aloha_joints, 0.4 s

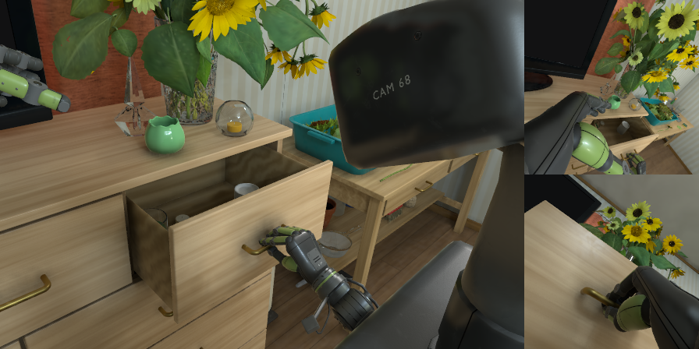R joints -14 11 11 109 -20 17 37, 493 -295 953, 96 7 -28, 28 0 96, 0, tips 16 43 123, 22 52 126, 5 46 123, -12 47 122, -28 55 110. L joints 80 34 -15 105 88 -88 79, 440 107 1376, -10 -90 -42, -99 12 -3, 96, tips 15 12 123, 21 -106 124, 4 -106 125, -13 -107 122, -28 -104 102. Torso joints 439. Camera 10 227 1494, 62 -63 -46, -69 -72 6
[1.389, 0.596, -0.258, 1.829, 1.537, -1.538, 1.381, 1.00, 0.015, 0.012, 0.123, 0.021, -0.106, 0.124, 0.004, -0.106, 0.125, -0.013, -0.107, 0.122, -0.028, -0.104, 0.102, -0.243, 0.198, 0.194, 1.906, -0.351, 0.292, 0.653, 0.00, 0.016, 0.043, 0.123, 0.022, 0.052, 0.126, 0.005, 0.046, 0.123, -0.012, 0.047, 0.122, -0.028, 0.055, 0.110, 0.439]

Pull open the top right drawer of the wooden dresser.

[1.390, 0.596, -0.258, 1.830, 1.537, -1.539, 1.383, 1.00, 0.015, 0.012, 0.123, 0.021, -0.106, 0.124, 0.004, -0.106, 0.125, -0.013, -0.107, 0.122, -0.028, -0.104, 0.102, -0.532, 0.138, 0.287, 2.092, -0.310, 0.403, 0.643, 0.00, 0.019, 0.073, 0.107, 0.018, 0.029, 0.115, 0.005, 0.041, 0.120, -0.012, 0.047, 0.122, -0.027, 0.051, 0.109, 0.439]
